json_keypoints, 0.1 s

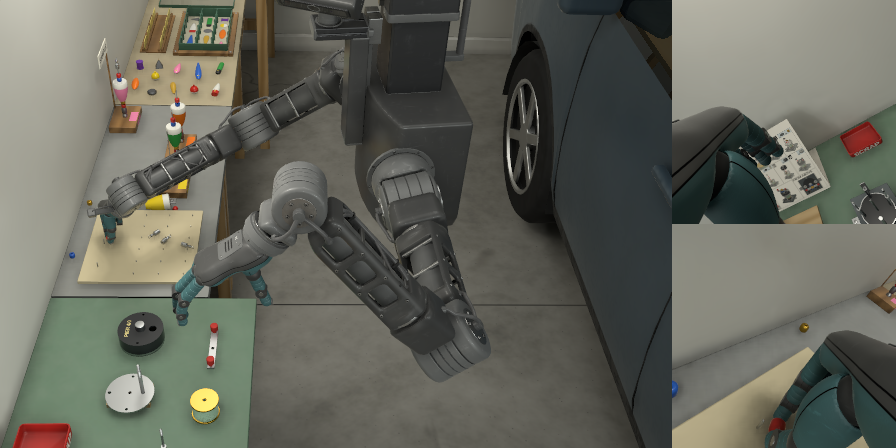R 663 -243 27, 13 5 -99, 32 -95 -1, 2, tips 15 34 124, 16 57 126, 6 44 70, -10 41 62. L 382 529 552, 0 0 -100, -100 0 0, 96, tips 15 12 123, 21 -106 124, 4 -106 125, -13 -107 122. Base. Camera 375 1339 1389, -14 -75 -65, -99 15 4
{"right": {"points": [648.1, -249.2, 146.4, 659.9, -233.2, 27.6, 666.8, -253.7, 27.4], "thumb": [15.3, 34.0, 124.2], "index": [16.1, 57.3, 126.0], "middle": [6.1, 44.1, 69.9], "ring": [-9.8, 41.1, 62.2]}, "left": {"points": [382.0, 529.0, 671.5, 324.0, 529.1, 551.5, 440.0, 529.0, 551.5], "thumb": [15.0, 12.0, 123.1], "index": [21.1, -105.6, 124.2], "middle": [4.0, -106.2, 125.3], "ring": [-12.6, -106.9, 121.5]}, "base": [0.0, 0.0, 0.000]}

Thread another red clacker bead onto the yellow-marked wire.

{"right": {"points": [640.4, -247.3, 155.4, 654.1, -233.5, 36.6, 658.3, -253.1, 36.4], "thumb": [16.0, 39.2, 122.8], "index": [16.9, 52.0, 124.4], "middle": [6.1, 44.0, 69.7], "ring": [-9.8, 41.2, 62.1]}, "left": {"points": [381.9, 528.9, 671.4, 323.9, 529.0, 551.4, 439.9, 528.9, 551.4]}}
